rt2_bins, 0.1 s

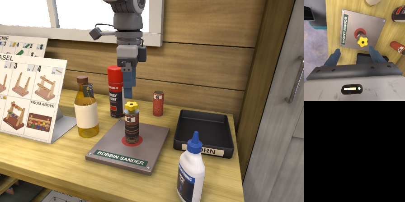R 546 -173 220, -1 -1 -100, 100 7 -1, 85. Camera 26 -279 418, 91 8 -41, 9 -100 2

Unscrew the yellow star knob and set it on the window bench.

0 133 131 127 127 128 122 58
